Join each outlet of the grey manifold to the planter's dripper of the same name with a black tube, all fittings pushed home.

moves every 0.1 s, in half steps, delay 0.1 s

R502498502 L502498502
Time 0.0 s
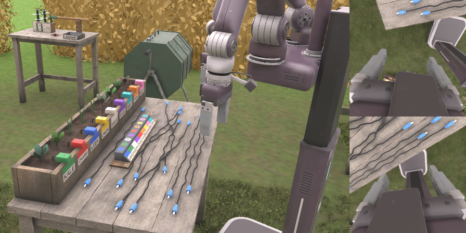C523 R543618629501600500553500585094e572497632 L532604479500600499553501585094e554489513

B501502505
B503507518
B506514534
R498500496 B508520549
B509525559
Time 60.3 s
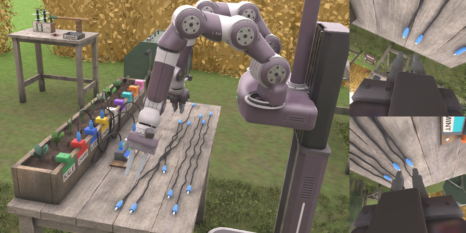C523 R513658641512589544409492542022e531542617 L473653485475584452597522489023e511539517

R515534535525478483500 L514550479473518480500
R512534525522480486500 L510546484476518485500
R509526518517484489500 L507534492482514490500
R507516509511488493500 L505522498489508494500
R505508504 L504510501494504498500
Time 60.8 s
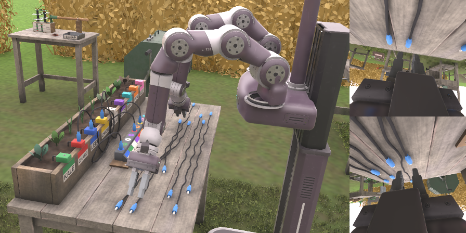C523 R516667649515576564403499523022e528556614 L476666480480575438596502471023e505555519

L502500501498502499500
hold
hold
R495506502500494500500 L500508500500498500500
R490514503500490500500 L498518499500496500500
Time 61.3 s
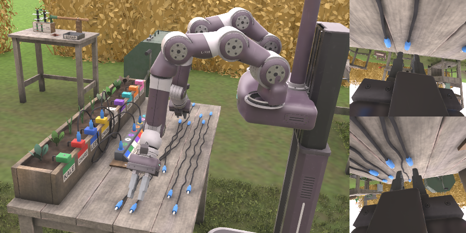C523 R516668650513574566402500520022e527559613 L476667479480574436595500470023e504558519

R490520503500488500500 L496522501500496500500
R492522504500488500500 L498526499500496500500
R495518502 L500520500
R499512502 L502512501
R492506504 L502506501
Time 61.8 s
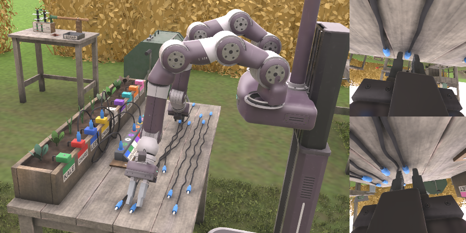C523 R514673650508574567401500512022e527563613 L475674479482574436596500473023e503564519

R486502504 L502500501
R489504502
R495508502
hold
hold
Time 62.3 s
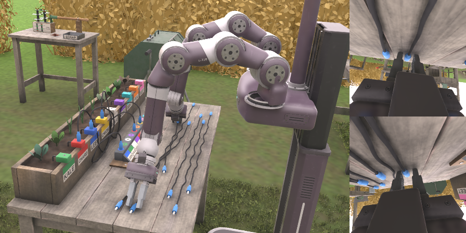C523 R511675651508574567401500512022e526566614 L475675479482574436596500473023e503565519

R502500501500500500484 L502498501500500500483
hold
hold
hold
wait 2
R502492501499500502500 L501490503501500503500
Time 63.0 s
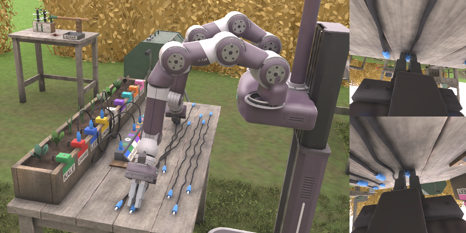C523 R511675651508574567401500512012e526566614 L475675479482574436596500473012e503565519

R501484498497502503500 L499482502503498503500
R497472490492506506500 L497472503506494506500
R491462482489512509500 L492466504511490512500
R485458471483516513500 L485462506518486517500
R481456464479520518500 L481460506523482521500
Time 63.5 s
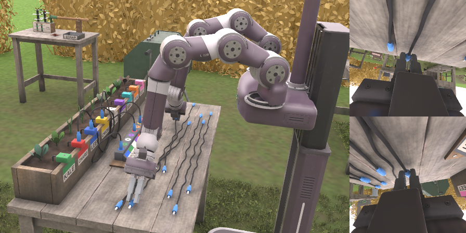C523 R509669648508579561402496518012e528556614 L473669480480577440597509478012e505556518

R479456463476522519500 L478458507524480523500
R478458461474522519500 L480458510524480523500
R476458458474520521500 L478460509524482523500
R476458458476520521500 L476460509524482523500
R475458457476520521500 L475460510524482521500
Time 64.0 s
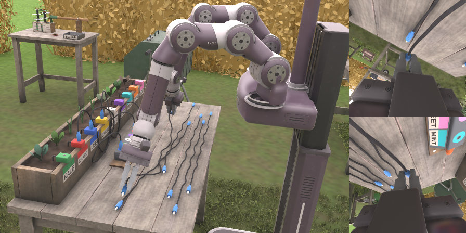C523 R503657636501591541409484539012e532540615 L467658482472584454595532501012e510544514

R475460455474520521500 L475460510526482522500
R474462453474520521500 L475458510526480522500
R472460452476520521500 L475458512527482520500
R473460450475518523500 L473458512527482520500
R472462448473518522500 L471458511527482520500
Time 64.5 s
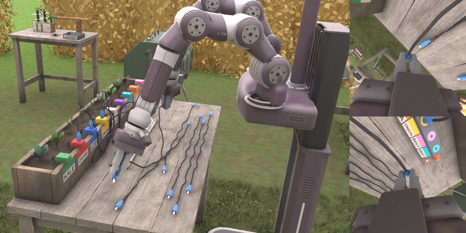C523 R496647624490597522421478558012e537531615 L460648484462587468585546525012e515537512

R470462445473518522500 L470458513530484519500
R468464445475516523500 L470458513530484517500
R466464440475516523500 L468458514530484517500
R465466437475516523500 L465458515530484517500
R463468434475516523500 L463456515530486517500
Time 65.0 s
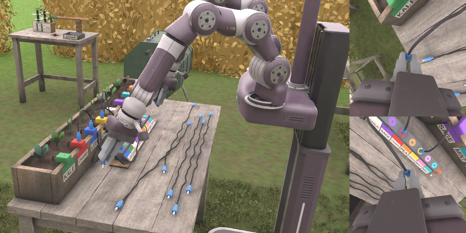C523 R487637609470596502437479575012e542524613 L451636487451586485570549551012e521533510

R463470430473516522500 L461454516533486516500
R460476427475516523500 L458456517533488514500
R457484422474516525500e488510466 L456458518533490514500e494500492
R455494417474518525500 L452458522534490512500e495510490
R453506416477520524500 L447462524537492511500e487516489
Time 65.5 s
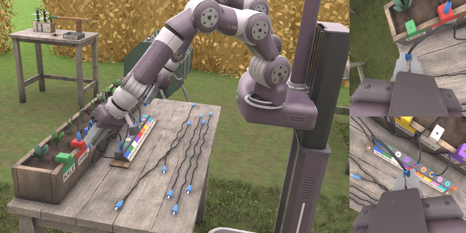C523 R475630589450586487454486588012e542523607 L439625492440580504556539573012e521531507

R452526420479520523500 L443472525537494511500e477528486
R455546429480522521500 L440486526537494509500e471538486
R463568447483524518500 L445512525537496504500
R472580465488524515500 L455534520534498501500
R483580481492520512500 L472548514527498501500
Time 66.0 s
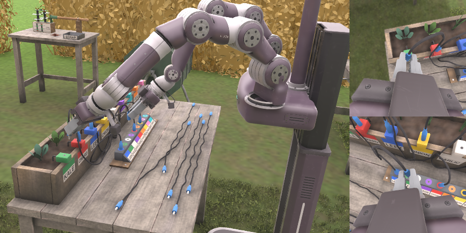C523 R462640569432572486476497597012e535540593 L423621498434570526549514586012e514540503

R493570491495514509500 L486552510519496500500
R499550497 L497540508511498499500
R502528501499502502500 L502524505
R504512501 L503510503
hold
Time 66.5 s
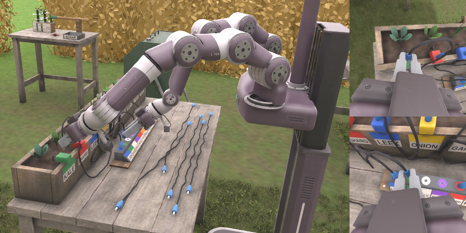C523 R459656566426567491488500599012e531557587 L418632500434566536547499588012e509554500

hold
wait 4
L503498503
hold
hold
L504496501
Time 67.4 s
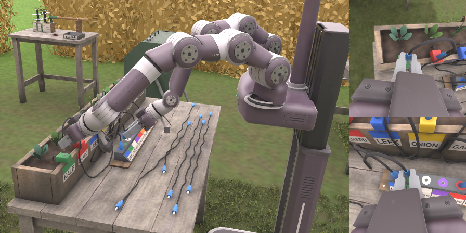C523 R459657566426567491488500599012e531557587 L418633500434566536547500588012e509554500

R501498503498500499500
R503504503496500501500 L504502499
R505510504493500502500 L505510498
R505514504 L505512498
R504514501 L502510501
R504512501 L502512501
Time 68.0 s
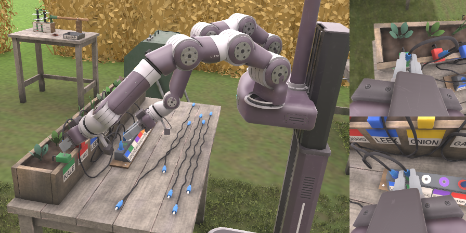C523 R459659567426566489488503599012e531559588 L419635500434566536547499588012e509556500

R503512503499500497500 L504512501498500499500
R503510503 L506508502
hold
hold
hold
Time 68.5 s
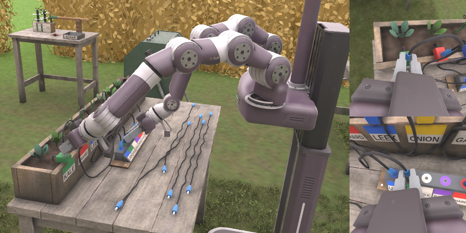C523 R459662567426566488488504599012e531561588 L419637500433566536547500588012e509558500

L505514504499500496500
L505524504500500494500
L507526505500500494500
R501506503 L507530505
R501512503501500496500 L507532505498500493500
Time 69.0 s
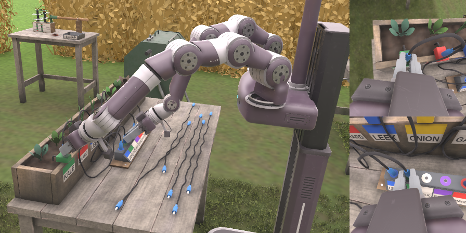C523 R459662567426566488488504599012e530562588 L419639500434566536547499588012e508559500

R503516503502500494500 L507528505
R503522503 L507532505497500490500
R505526504502500494500
R505526504503500492500
R505530504
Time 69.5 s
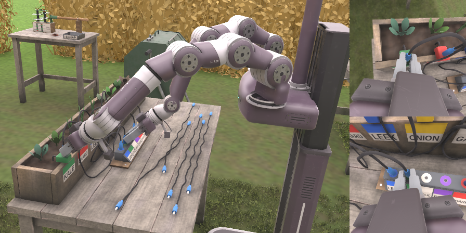C523 R459662567425565489488503599012e530563588 L419639500434566535547500588012e508561500

R507530505 L505520504500500494500
R507530505501500490500 L503510503499500496500
L501500503499500497500
R509524503 L501492503500500500500
R508518503500500494500
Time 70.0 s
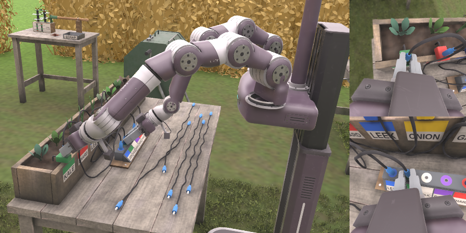C523 R459663567426566489488502599012e530563587 L419639500434566535547500588012e508559500

R506510502499498496500 L501490503
R504500499499498497500
R503494499498500499500
R503492499 L504490501
hold
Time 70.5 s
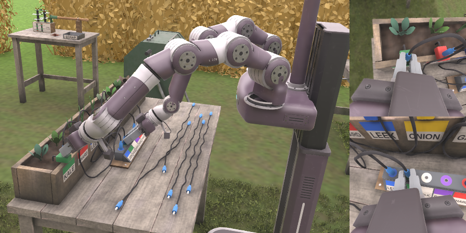C523 R459663567426567489488503599012e531563588 L419639500434567535547499588012e508558500

hold
R503492499499500502511 L504490501499502502511
hold
L504490501501500503500
hold
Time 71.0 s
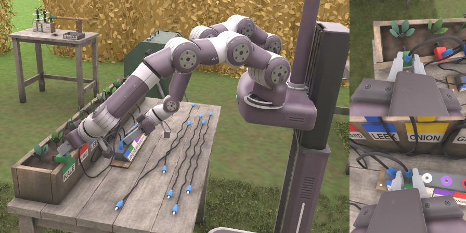C523 R459662567426566489488503599023e531562587 L419638500434566536548500588023e508558500

R506496502 L506500500
R512490502 L512492496
R526478505501498498500 L524478491497500501500
R541466510501496496500 L537464485493500502500
R551460518503492491500 L543460481483502500500
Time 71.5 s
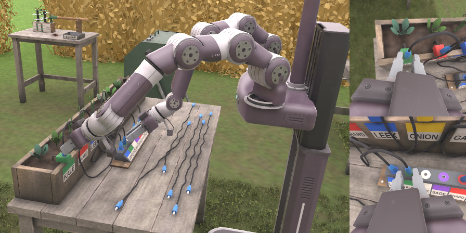C523 R463659567427567489487502599023e532559587 L422635498434566535547501588023e510554499

R557462526508486484500 L543462481475504500500
R556466534512482479500 L542468483468506500500
R556474545516482474500 L542474483465506498500
R558480554515482474500 L544478482463508496500
R559484563515482474500 L546482482461510495500
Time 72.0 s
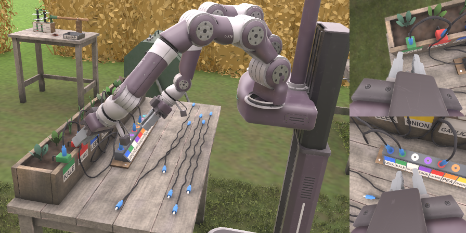C523 R478650576442580486473497596023e536541594 L433626492435573518551524583023e518538501

R559488567516482472500 L548488483462510493500
R559492569518482472500 L548496483463510491500
R555496572518482472500 L548506485465510490500
R553498573516482472500 L545514486466512488500
R552502575516482472500 L543520487467514486500
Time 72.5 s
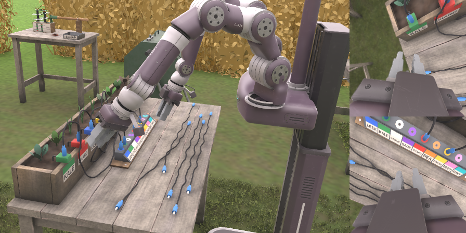C523 R494648594466594491455492589023e539530605 L446625487441581498561546565023e525529506

R553506578516484472500 L540524488467514484500
R550506576516484472500 L537530492468514483500
R546508575516482472500 L532532494470516483500
R545510573518482472500 L529534495472518482500
R543510566520482473500e483510518 L527536495472516482500e482502502
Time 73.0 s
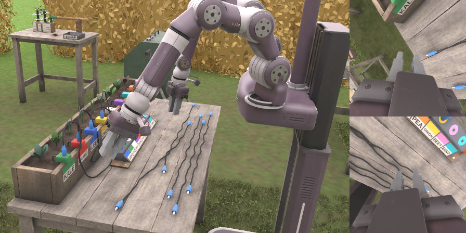C523 R507650614491600502438493578023e538527615 L455634484452586481576551540023e523529509

R538512560521482476500 L525536496472518482500
R535514557522482478500 L520536496472518482500
R533514552524480481500 L520538498473518480500
R532516549526480481500 L518536498473518480500
R530516548526478481500 L517536500475520481500
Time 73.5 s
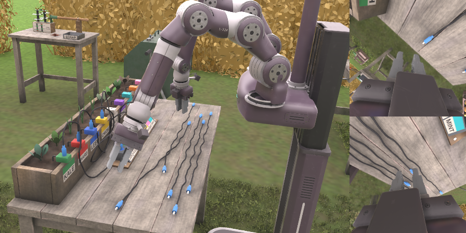C523 R516653629510597522424493564023e535531618 L460644483464587465590542513023e516533512

R527518545524478481500 L515536501475520481500
R524520540523478483500 L513536500475518481500
R525522538524478485500 L511538499475518481500
R522522535524476485500 L508538501475520481500
R519526532522474484500 L511538499475520481500
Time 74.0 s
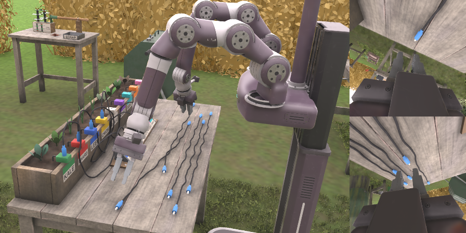C523 R523659641518587546411494546023e531541616 L463656483473583451596524487023e508543516

R516528527522474486500 L508538501477518481500
R512530521519474488500 L506538502477518481500
R510528514516478491500 L506530502480514485500
R506520508510484495500 L504520501486510491500
R505510504505492498500 L502510501493506495500
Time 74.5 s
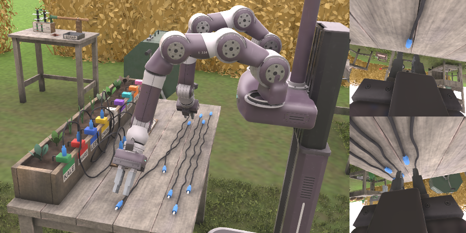C523 R526667646515575564403500524023e528554611 L464666483478575438595502469023e503557521

hold
hold
hold
R501508503500500500500 L502508501498498499500
R501518503 L500518500498496499500
R499526502500502500500 L498524499500496500500
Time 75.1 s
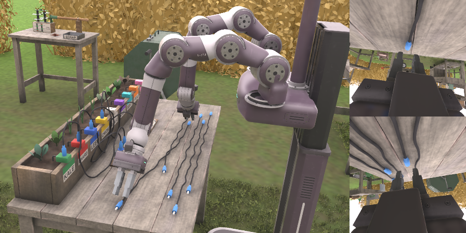C523 R526668646515574565402500522023e528557610 L465668483479574437595500468023e502561522

R500528500 L500526500
R502522501 L499522502
R504514501 L499514502
R502506501
hold
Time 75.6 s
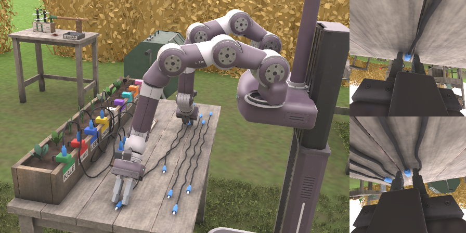C523 R526675647515574565403500523023e527563610 L464675482480574436595500470023e501567522

hold
R502500501500500500483 L504498501499498502483
hold
L502498501500500500500
hold
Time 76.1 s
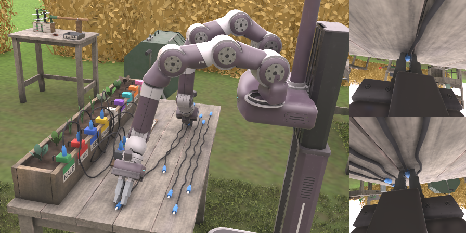C523 R526675646515574565403500523012e527564610 L464675482480574436596500471012e501568522

hold
hold
R502492501 L501490503
R501486503499502502500 L503482510504498501500
R497476503495504507500 L505468527509494503500
R488468504492508512500 L507456547516490503500
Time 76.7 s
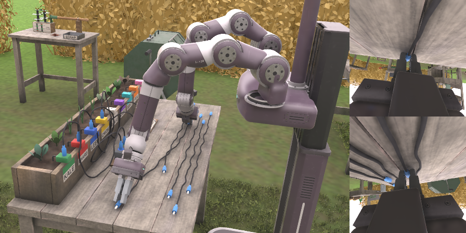C523 R526674647515574565403500523012e527562610 L464673483480575437596501471011e502566523

R483464507488512517500 L508448568521484505500
R478462507486514521500 L509446584527482507500
R476462509486516523500 L510448592531480509500
R474462508483516524500 L510450592531480509500
R472462507483516524500 L511452591531480509500
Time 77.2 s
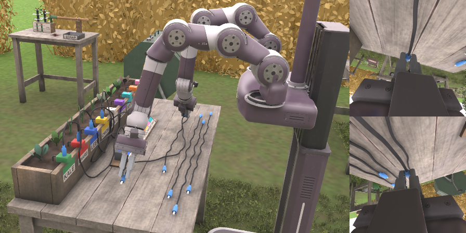C523 R520664648509583555407487535011e530548617 L465660502482586452598512486011e505548530

R471464505485516524500 L511456591533480509500
R471464505485514524500 L508458592532480511500
R470462507483514524500 L510458594532482511500
R470462507483514524500 L512460595533482509500
R468462506483514524500 L512462595533482509500
